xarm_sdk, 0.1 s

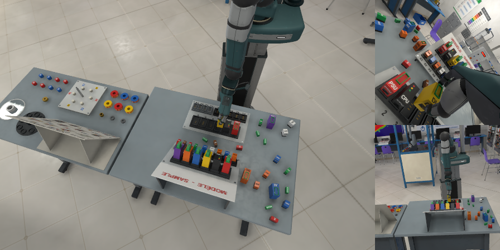R 430 -127 133, -2 -15 -99, 99 -15 0, 31, tips 15 15 124, 15 78 125, 7 45 63. Base. Camera 1026 -186 1044, -51 -10 -86, -11 99 -5
arm.set_servo_cartesian([429.9, -127.5, 132.9, 179.9, 8.8, 81.6])
arm.set_gripper_position(277)
arm.move_thumb(14.7, 14.9, 124.4)
arm.move_index(15.3, 77.8, 125.4)
arm.move_middle(6.5, 44.7, 62.9)
base.move(0.0, 0.0, 0.0)

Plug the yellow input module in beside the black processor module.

arm.set_servo_cartesian([418.7, -133.4, 99.9, 179.9, 8.8, 80.1])
arm.set_gripper_position(149)
arm.move_thumb(16.5, 36.8, 120.4)
arm.move_index(17.6, 54.8, 120.5)
arm.move_middle(6.5, 44.5, 63.2)
